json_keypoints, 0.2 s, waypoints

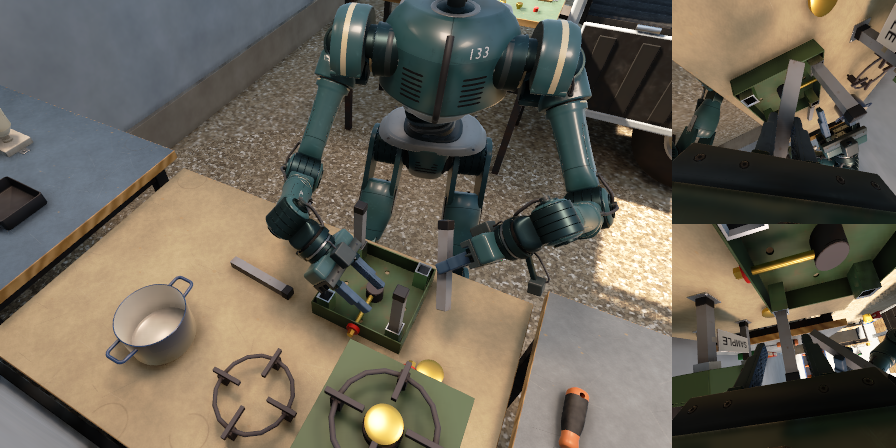R 560 -63 130, 21 79 -58, -97 25 -1, 48. L 484 67 159, -1 -65 -76, 66 -57 49, 19. Base. Camera 990 -11 803, -65 -17 -74, -24 97 -2
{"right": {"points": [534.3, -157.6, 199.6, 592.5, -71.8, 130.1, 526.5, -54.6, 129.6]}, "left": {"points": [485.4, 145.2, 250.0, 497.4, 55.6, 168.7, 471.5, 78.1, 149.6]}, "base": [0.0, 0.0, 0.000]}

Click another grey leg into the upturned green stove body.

{"right": {"points": [534.2, -157.6, 199.6, 592.5, -71.9, 130.2, 526.4, -54.6, 129.7]}, "left": {"points": [480.3, 144.2, 248.9, 479.8, 54.4, 168.8, 464.7, 64.3, 160.2]}, "base": [0.1, 0.1, 0.000]}
